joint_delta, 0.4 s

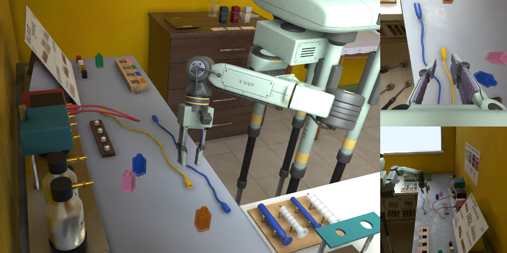R joints -88 103 73 135 90 99 -129, 579 171 71, 19 31 -93, 97 -17 15, 33. Torso joints 562. Base. Camera 985 868 674, -42 -74 -53, -89 44 9

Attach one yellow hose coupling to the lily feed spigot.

R518489579383433472542494 B500500500
